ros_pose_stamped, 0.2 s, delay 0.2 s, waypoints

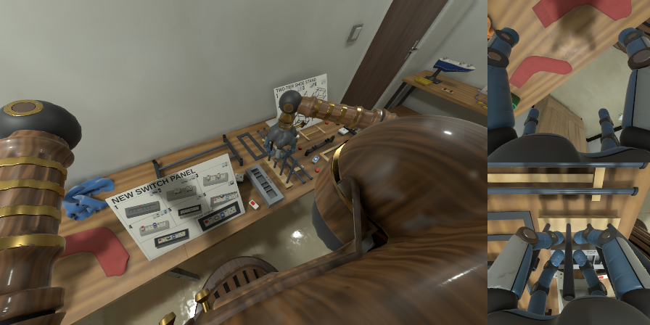R 463 -466 931, 0 0 -100, -67 75 0, 32, tips 0 -26 179, 26 0 179, 0 26 179, -26 0 179. L 471 565 1132, 0 0 -100, 0 -100 0, 195, tips 0 110 179, 110 0 179, 0 -110 179, -110 0 179. Base. Head -32 51. Camera 100 -42 1536, 53 -33 -78, -53 -85 0
right_pose: {position: {x: 0.4632, y: -0.4661, z: 0.9309}, orientation: {x: 0.356, y: -0.934, z: 0.000, w: 0.001}}
right_gripper: {position: 0.0319}
right_thumb: {thumb_x: 0.0000, thumb_y: -0.0259, thumb_z: 0.1791}
right_index: {index_x: 0.0259, index_y: -0.0001, index_z: 0.1790}
right_middle: {middle_x: 0.0000, middle_y: 0.0256, middle_z: 0.1789}
right_ring: {ring_x: -0.0259, ring_y: -0.0001, ring_z: 0.1790}
left_pose: {position: {x: 0.4711, y: 0.5647, z: 1.1321}, orientation: {x: -1.000, y: 0.000, z: 0.001, w: 0.001}}
left_gripper: {position: 0.1954}
left_thumb: {thumb_x: 0.0000, thumb_y: 0.1098, thumb_z: 0.1788}
left_index: {index_x: 0.1099, index_y: 0.0000, index_z: 0.1788}
left_middle: {middle_x: 0.0000, middle_y: -0.1099, middle_z: 0.1788}
left_ring: {ring_x: -0.1099, ring_y: 0.0000, ring_z: 0.1788}
base: {forward: 0.0000, left: 0.0000, turn_left: 0.000}
head: {pan: -0.556, tilt: 0.895}

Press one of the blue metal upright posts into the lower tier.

right_pose: {position: {x: 0.4634, y: -0.4660, z: 0.9280}, orientation: {x: 0.356, y: -0.935, z: 0.001, w: 0.000}}
right_gripper: {position: 0.0227}
right_thumb: {thumb_x: 0.0000, thumb_y: -0.0199, thumb_z: 0.1792}
right_index: {index_x: 0.0209, index_y: -0.0001, index_z: 0.1790}
right_middle: {middle_x: 0.0000, middle_y: 0.0206, middle_z: 0.1789}
right_ring: {ring_x: -0.0209, ring_y: -0.0001, ring_z: 0.1790}
left_pose: {position: {x: 0.4707, y: 0.5645, z: 1.1322}, orientation: {x: -1.000, y: 0.000, z: 0.000, w: 0.000}}
base: {forward: 0.0002, left: 0.0008, turn_left: 0.000}
